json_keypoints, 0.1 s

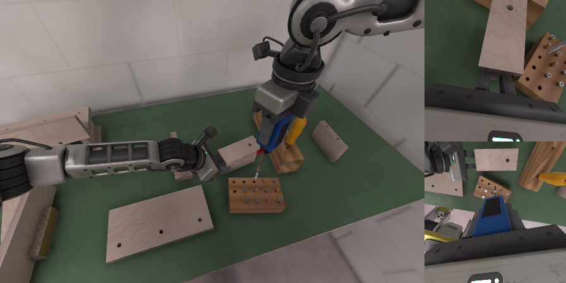R 374 -121 262, 0 0 -100, 64 -76 0, 42. L 432 -34 47, 31 -63 -71, -89 -45 0, 17. Base. Head 0 50. Camera 117 0 536, 64 1 -77, 1 -100 0
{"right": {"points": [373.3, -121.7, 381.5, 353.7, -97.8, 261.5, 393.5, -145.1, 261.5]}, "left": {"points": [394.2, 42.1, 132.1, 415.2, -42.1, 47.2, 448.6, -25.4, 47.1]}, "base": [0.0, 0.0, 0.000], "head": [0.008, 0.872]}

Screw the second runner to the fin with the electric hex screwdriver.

{"right": {"points": [387.4, -121.5, 402.5, 370.9, -101.6, 282.5, 404.3, -141.1, 282.5]}, "left": {"points": [394.1, 42.4, 132.2, 422.9, -38.0, 47.4, 440.8, -29.1, 47.3]}, "base": [-0.1, 0.0, 0.000], "head": [0.010, 0.872]}
